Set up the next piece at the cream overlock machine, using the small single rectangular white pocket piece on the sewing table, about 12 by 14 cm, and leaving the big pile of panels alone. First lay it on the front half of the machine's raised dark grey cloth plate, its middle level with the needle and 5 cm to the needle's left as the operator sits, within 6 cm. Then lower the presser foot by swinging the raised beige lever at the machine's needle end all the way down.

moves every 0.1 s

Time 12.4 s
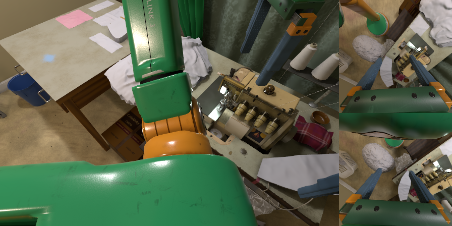C557 R545556243500600500493500600080e543506194 L542554311499600500493500600080e494511314

R499500499 L499500499500500500460
L497506502501498499460
L493517506502495497460
L488529512503492495500
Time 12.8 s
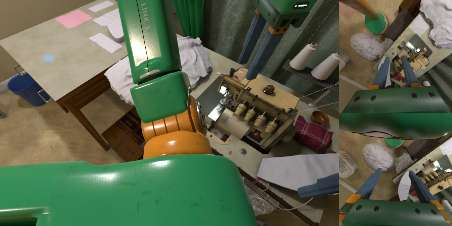C557 R545556244500600500493500600080e543506194 L540559313502600502488498599034e491514316

R498500499 L485537516503490493500
L484542518504489493500e467529505
L484543518505489493500e466521495
L483543518505488493500
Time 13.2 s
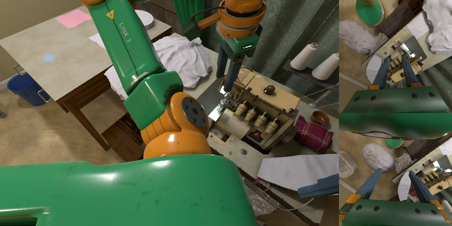C557 R545556243500600500493500600080e543506193 L535575320512599507474496597034e478525317

L483542518505488493500
L482542519505488493500e471519485
L482542519505488493500e474522486
L482543519504488493500e478519485
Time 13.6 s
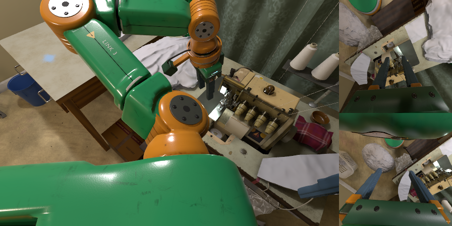C557 R545556244500600500493500600080e543506194 L528596329522596516456495590034e466534312

L482543520504488493500e483514485
L482543520505487493500e487507487
L482542519505487494500e495497494
L481542519505488494500e502497501
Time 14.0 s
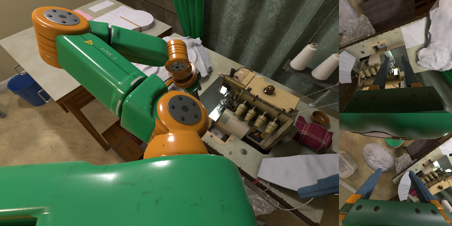C557 R546556244500600500493500600080e544506194 L522615338529592526440496580034e461537307

L480542520505488494500e501507504
L480542520505488493500e497520502
L481543520504488493500e497529502
Re500501502 L484542519504489494500e500533503
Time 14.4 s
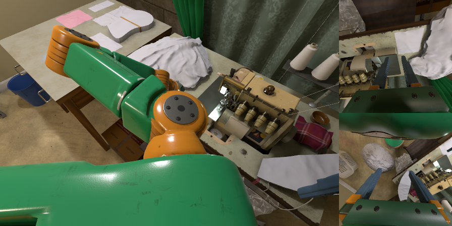C557 R546556243500600500493500600080e544506193 L515633346534587536428500569034e460545308

L489540520503491496500
L496537520502494499500
L501533520e513532508
L503526518e510532501
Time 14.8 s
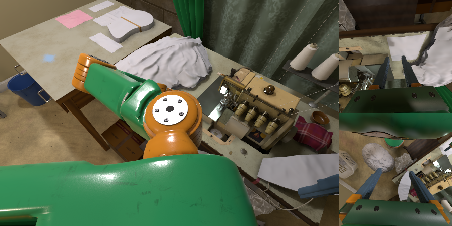C557 R546556243500600500493500600080e544506193 L515648355535585540423501564034e463560310

L503520514501499501500e506533493
L501513507e503524492
Le502511496
L498500500
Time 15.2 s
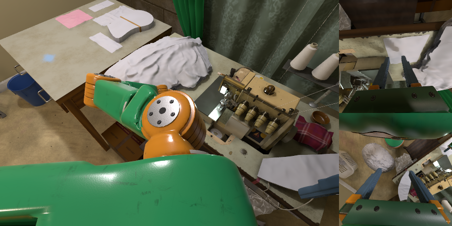C557 R546556243500600500493500600080e544506193 L516653357534585541423500564034e465569308

hold
hold
L502503502500501500500
L506509506
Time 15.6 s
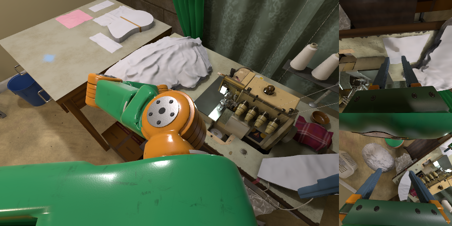C557 R546556243500600500493500600080e544506194 L517654358534585541424500564034e466570308

L509512508500501501500
L509512507
L507509505501501500500
L503506502
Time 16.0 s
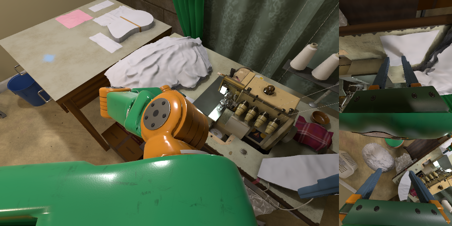C557 R545556243500600500493500600080e543506193 L520659361535585540424500566034e470578307

L501504500
L500503500
L500502499
L500502499
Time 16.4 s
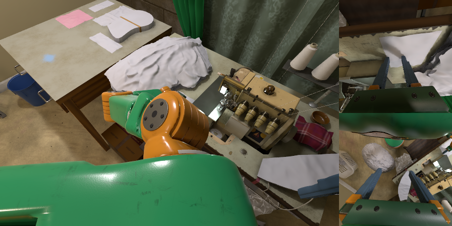C557 R546556243500600500493500600080e544506193 L521660361535585540424500566034e471580306

L499502499
L499502500500500500492
hold
L499503500499500501497
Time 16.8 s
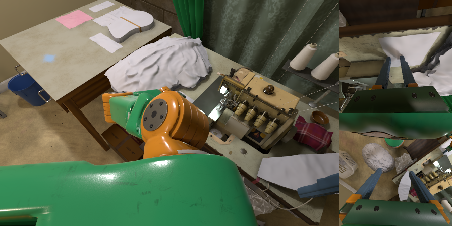C557 R546556244500600500493500600080e544506194 L521660362535584540424500566023e472581306

hold
L500503500500499501494
hold
L500502499500500500497
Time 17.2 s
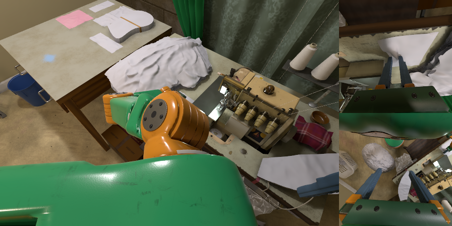C557 R546556244500600500493500600080e544506195 L521660362534585541424500565015e472581306

hold
L500502500499500500494
hold
L500503499500500501492
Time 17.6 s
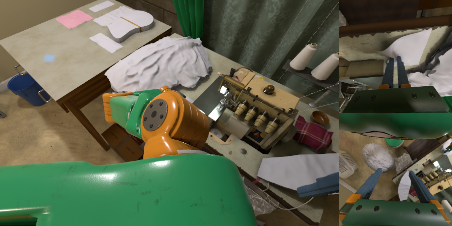C557 R546556244500600500493500600080e544506194 L521660362535585540424500565008e472581307

hold
L500502499
hold
hold
L499501499
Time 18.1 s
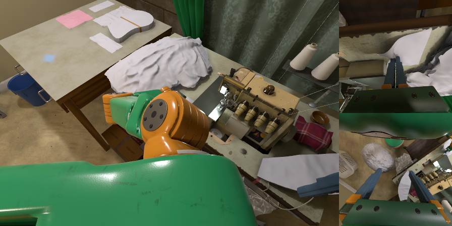C557 R546556244500600500493500600080e544506194 L521660362534585541424499565002e472581306

L498495501
L496486504
L495475508500500499500e491478511
L496468510
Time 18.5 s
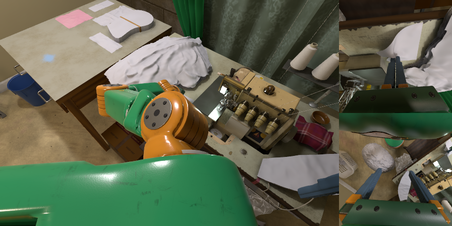C557 R545556243500600500493500600080e543506193 L519655363534585540424500565002e469576307

L502464510502503498500
L510462511503506497500
L520466510504507496500e501475513
L528472507505507495500e506483513
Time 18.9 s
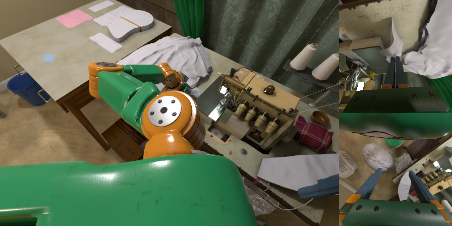C557 R546556243500600500493500600080e544506194 L523640368540583540429500570002e468565313

L535483502505508494500e510498510
L538494497505508495500
L535505492503505496500
L530512488501503498500
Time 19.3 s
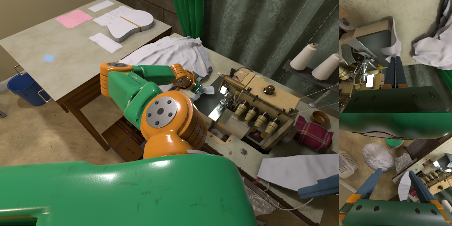C557 R545556243500600500493500600080e544506193 L539638368549577541436500576002e472568315

L526515485
L522515483e512525493
L519512483e510530486
L517509484e510530483
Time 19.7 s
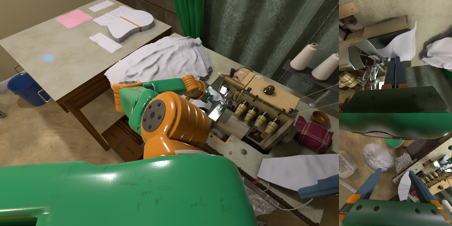C557 R546556243500600500493500600080e543506193 L548643362549577541436500577002e477579312

L513507486500500500500e510526483
L510507490e510520485
L505506494e507511492
L500505498e502504497
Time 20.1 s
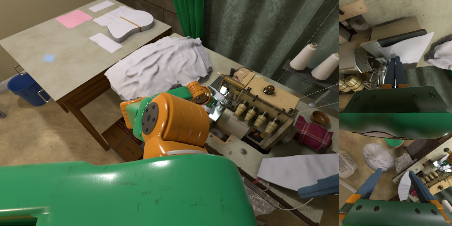C557 R545556244500600500493500600080e543506194 L552646359549577541436500577002e481588307

hold
L498502500500500500512
hold
hold
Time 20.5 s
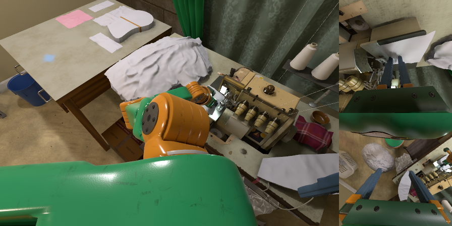C557 R546556244500600500493500600080e544506194 L552646359550576541436500577014e481588307

hold
L499502499499500500512
L498502500
L498501500
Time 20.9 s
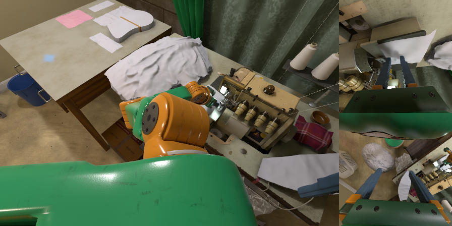C557 R545556244500600500493500600080e544506194 L552646359550576540437501577026e481588307

L496498500
L495495499e495494503
L494489496e490489505
L492485493e488486505
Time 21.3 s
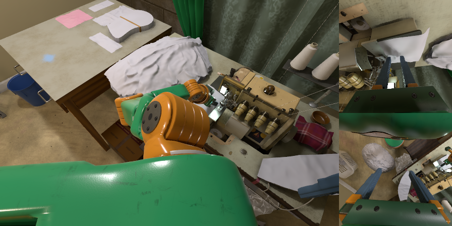C557 R545556243500600500493500600080e543506193 L549643358550577540436501577026e478585307

L494489494e491490503
L498495497e498496502
Le501499502
hold
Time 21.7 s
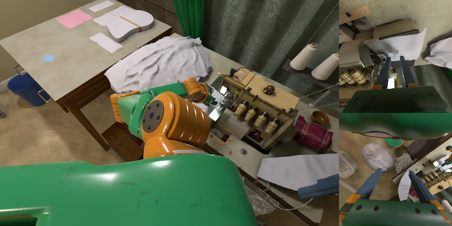C557 R545556243500600500493500600080e543506194 L549641357550577540436501577026e476583308

L498498498
L493489493500498500500e491492500
L488479487501497500474e484484501
L484468482501495500500e478475501
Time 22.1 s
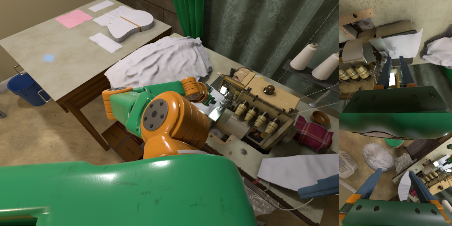C557 R545556243500600500493500600080e543506193 L546637355549577542434500576022e472579307

L482459480500494500500e478467503
L486453485499494501500e484459510
L492451491498495502500e493454516
L497450497497495503500e501455518
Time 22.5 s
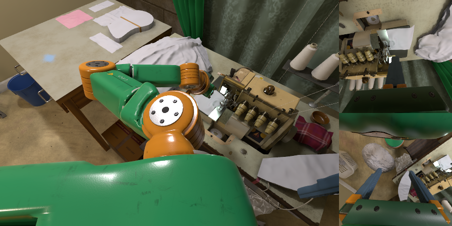C557 R546556244500600500493500600080e544506194 L540615349543578545428500569000e465563311

L502449501497496503500
L509452508498496501500
L515459516500497499500
L519477523503498497500
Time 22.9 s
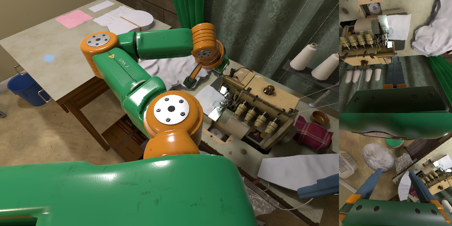C557 R545556244500600500493500600080e544506194 L544597354539580545424500565000e469553318

L521496524505499496500
L513511515505500497500
L502519502
L494522494501500499500
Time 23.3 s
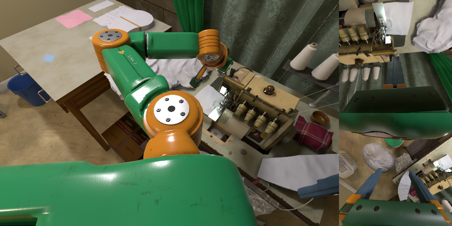C557 R545556243500600500493500600080e543506193 L548603358541577549424499565000e473553320

L491523490e494506495
L491526490e495509495
L492528491
L495524493
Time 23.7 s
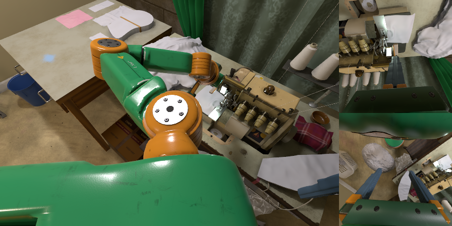C557 R545556243500600500493500600080e544506193 L545614355542576549424500565000e471556318

L496518495
L498510496
hold
hold
hold
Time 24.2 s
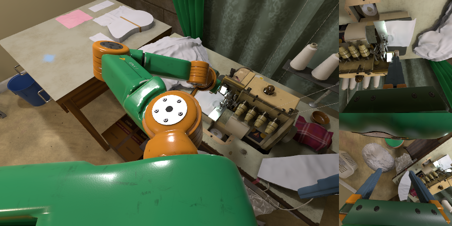C557 R546556243500600500493500600080e544506193 L544617354542577549424500565000e471557318

hold
hold
L499499499
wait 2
L499499499
hold
L497498497499500500500
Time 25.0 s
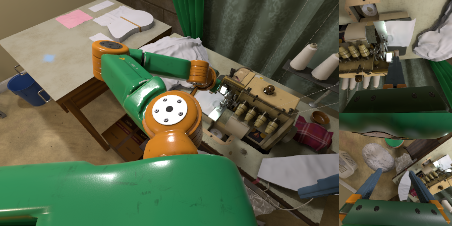C557 R546556243500600500493500600080e543506193 L544617354542577549424500565000e471557318

L484489491496500503500
L470480483492500507540
L463475479490500509540e479478483
L465476480490500509540
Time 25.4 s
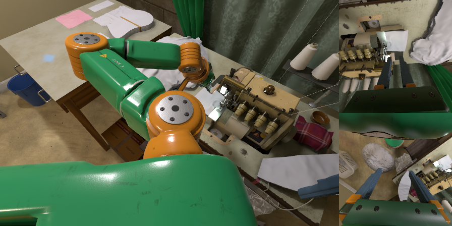C557 R546556243500600500493500600080e544506193 L532609348534585539424500565032e464550313

L478485487493500506540
L492495495497500503540
hold
hold
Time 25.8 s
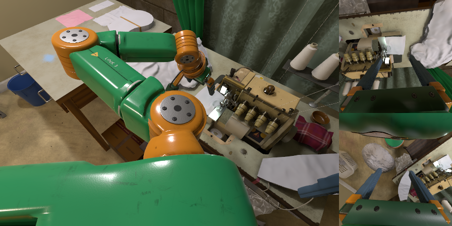C557 R545556244500600500493500600080e543506194 L529606346531588535424500565080e462547310

hold
hold
hold
hold
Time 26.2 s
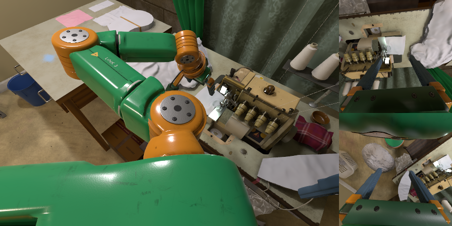C557 R546556243500600500493500600080e544506194 L529606346530588536424500565080e462547311

hold
hold
hold
hold
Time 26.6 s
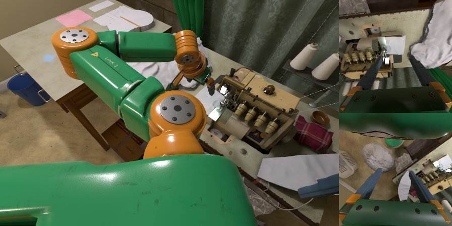C557 R546556243500600500493500600080e544506194 L529606346530588535424500565080e462547310

hold
hold
hold
hold
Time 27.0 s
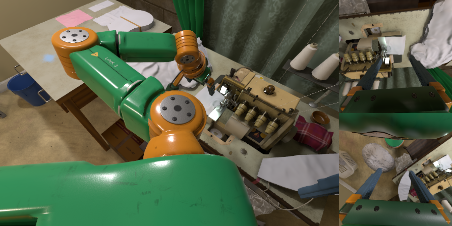C557 R546556243500600500493500600080e544506194 L529606346530588536424500565080e462547311

done
